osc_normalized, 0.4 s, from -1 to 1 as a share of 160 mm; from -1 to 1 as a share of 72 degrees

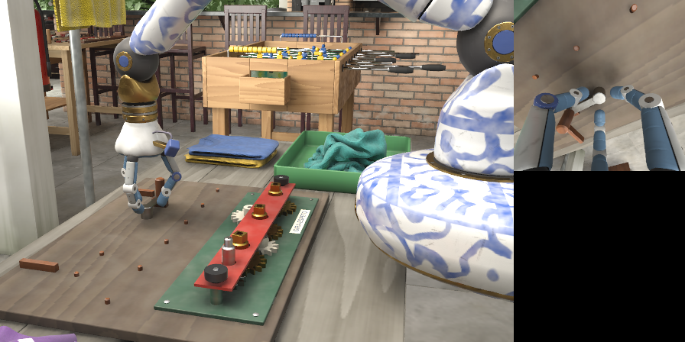R 611 -54 51, 0 -1 -100, 86 50 -1, 38, tips 0 -26 146, 23 14 146, -24 14 146. Base. Camera 170 784 397, 26 -92 -30, -96 -27 0

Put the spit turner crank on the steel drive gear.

[0.000, 0.000, -0.069, 0.002, 0.008, 0.006, 0.47, 0.000, 0.000, 0.000, 0.000, 0.000, 0.000, 0.000, 0.000, 0.000, 0.000, 0.000, 0.000]
